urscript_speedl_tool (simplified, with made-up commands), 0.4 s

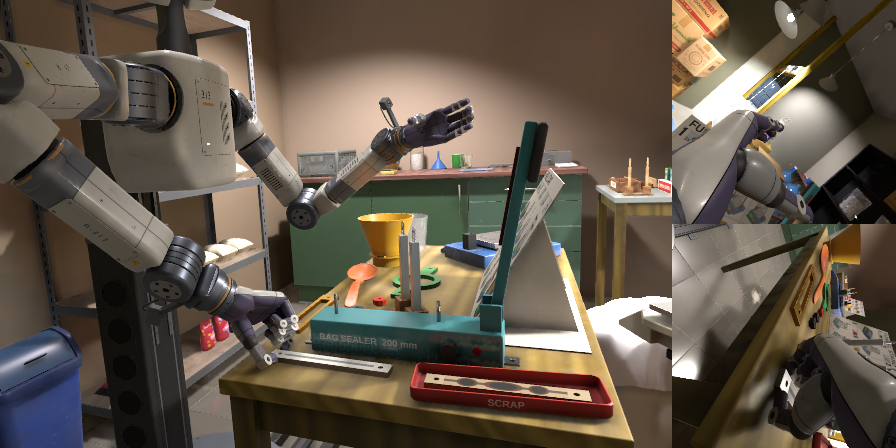R -100 318 690, 53 82 -22, 39 0 92, 11, tips 17 28 105, 18 65 107, 7 44 72, -9 40 64, -21 39 57. L 220 -63 1013, -7 -12 -99, -97 22 4, 96, tips 15 12 123, 21 -106 124, 4 -106 125, -13 -107 122, -28 -104 102. Base. Camera 317, -1 16 99, 100 6 0

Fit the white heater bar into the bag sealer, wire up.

right: speedl(in_tool([-0.004, -0.030, -0.003, -0.03, 0.00, -0.02]), a=5)
right: rq_move(255)
right: set_thumb([-0.002, 0.005, 0.000])
right: set_index([0.001, -0.006, 0.000])
right: set_middle([0.000, 0.000, -0.011])
right: set_ring([0.000, 0.000, -0.010])
right: set_little([0.001, 0.001, -0.006])
left: speedl(in_tool([0.000, 0.000, 0.000, 0.00, 0.00, 0.00]), a=5)
left: rq_move(0)
left: set_thumb([0.000, 0.000, 0.000])
left: set_index([0.000, 0.000, 0.000])
left: set_middle([0.000, 0.000, 0.000])
left: set_ring([0.000, 0.000, 0.000])
left: set_little([0.000, 0.000, 0.000])
set_base([0.000, 0.000, 0.000])
